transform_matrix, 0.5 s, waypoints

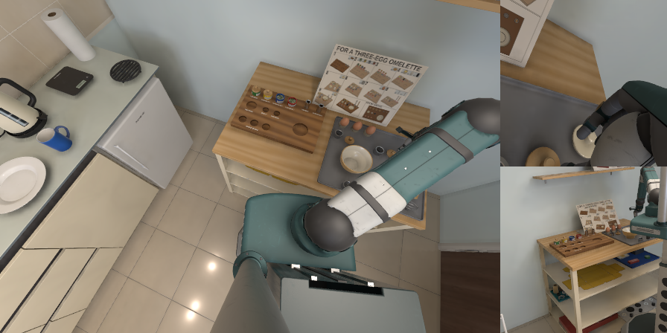R 496 -503 947, 0 0 -100, 64 -77 0, 19, tips 15 23 124, 15 71 126, 6 43 74. Base. Camera -2 178 1727, 39 4 -92, 10 -100 0
matrix: 0.771 0.637 0.001 0.496 0.637 -0.771 0.000 -0.503 0.001 0.000 -1.000 0.947; gripper: 0.019; thumb: 0.015 0.023 0.124; index: 0.015 0.071 0.126; middle: 0.006 0.043 0.074
base: 0.000 0.000 0.000

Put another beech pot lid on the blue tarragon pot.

matrix: 0.770 0.638 0.001 0.495 0.638 -0.770 -0.003 -0.502 -0.001 0.003 -1.000 0.892; gripper: 0.020; middle: 0.006 0.044 0.074
